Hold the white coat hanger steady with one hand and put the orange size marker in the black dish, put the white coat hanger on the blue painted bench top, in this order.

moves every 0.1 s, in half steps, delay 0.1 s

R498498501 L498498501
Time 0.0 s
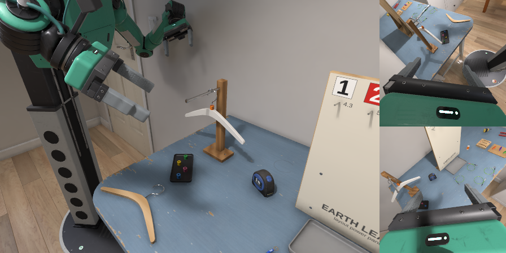C530 R476545350577563508507504400110e357460331 L483558511506567426411537527110e427571610

R517504499506504499500
R546514494516510497460
R571526491529516495460
R583532494537522494461
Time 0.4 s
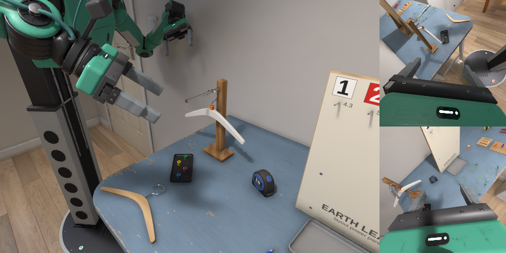C530 R485548348579561510501515401070e363469324 L483558512506567426411537527110e427571610

R586538508543526493500
R584544524549528492500
R576548544552528493500
R567552561557526493500
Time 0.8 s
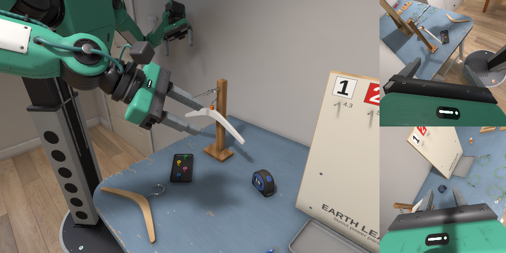C530 R503558352584553515484549414050e374497315 L483557511506567426411537527110e427571610

R551552575557526495500
R537552582556524496500
R523552586554522497500
R515554588554520497500
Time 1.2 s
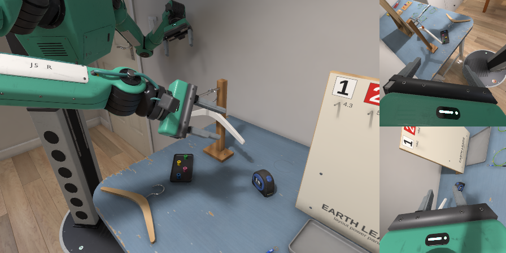C530 R513570369588543520474579445050e388515315 L483558511506567426411537527110e427571610

R509554589554518497500
R503556590555516498500
R499558587553514499500
R499560587554514501500
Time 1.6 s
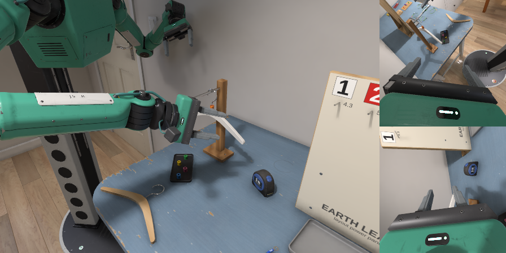C530 R514582388591533525470594484050e393538320 L483558511506567426411537527110e427571610

R498558580552512502500
R498558574549510501500
R499554563547508500500
R501550553543506502500
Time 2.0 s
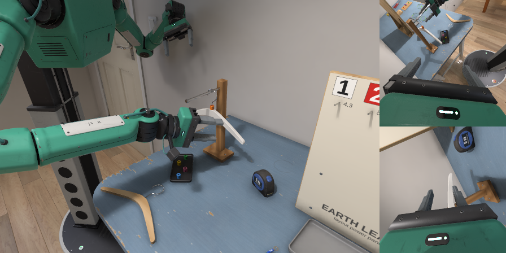C530 R515595403593524528469593522050e390564333 L483558511506567426411537527110e427571610

R499536536529504501500
R499516516513502500500
hold
hold
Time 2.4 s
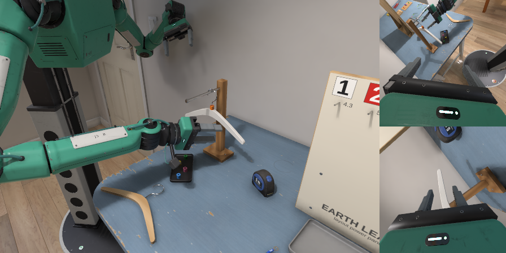C530 R515600408593521530469589535050e387573341 L483558512506567426411537527110e427571610

R498500501500500500500
hold
R512498503
R537498507
R554502512502500499500
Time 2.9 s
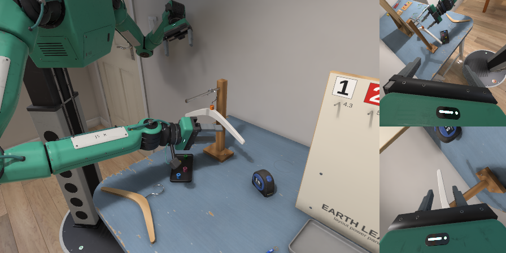C530 R517600408593521529469589535050e390574342 L483558512506567426411537527110e427571610

R553506515
R542506513
R531504510
R520502508
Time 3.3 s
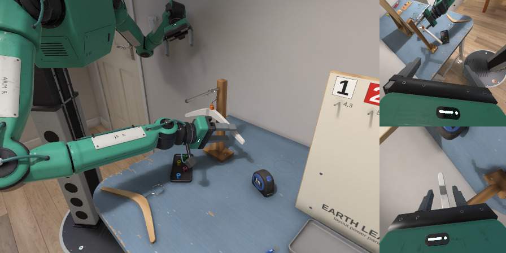C530 R528601411593520530470588535050e399577346 L483558512506567426411537527110e427571610

R508500503
hold
hold
R497498499500500500460
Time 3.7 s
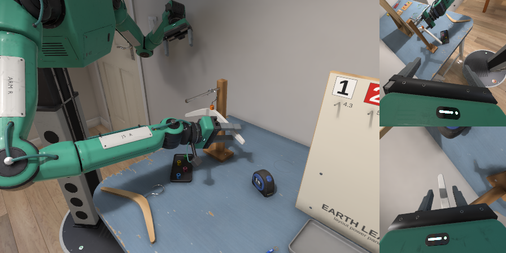C530 R530602411593520530470588535050e401577346 L483558512506567426411537527110e427571610

R498498501500500500460
R498498501500500500461
hold
hold
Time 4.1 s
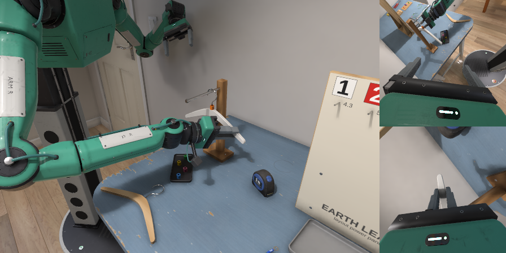C530 R530602411593520530469588536017e401577346 L483558512506567426411537527110e427571610

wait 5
R496498500
hold
hold
hold
R497484499
R495474498
